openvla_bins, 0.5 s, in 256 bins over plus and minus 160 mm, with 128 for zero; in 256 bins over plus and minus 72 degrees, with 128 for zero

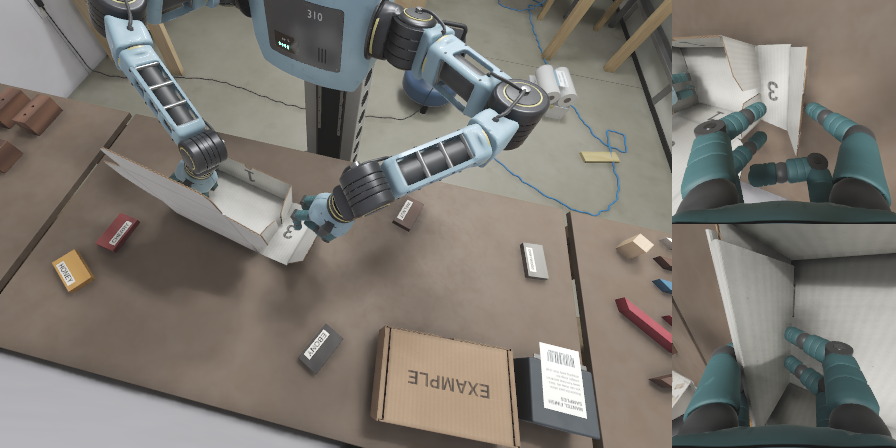R -362 -95 768, -49 20 85, 77 56 30, 6, tips 19 -15 132, 19 8 130, -19 7 130, -19 -15 132. L -47 5 644, -42 25 87, 80 55 23, 40, tips 19 30 131, 19 -26 131, -19 -28 131, -19 -21 84. Base. Camera 1489, 6 -45 -89

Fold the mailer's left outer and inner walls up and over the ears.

128 128 128 128 128 128 0 128 128 128 128 128 128 128 128 128 128 128 128 137 137 138 134 118 133 92 128 128 128 128 128 128 128 128 128 128 128 128 128 128 128
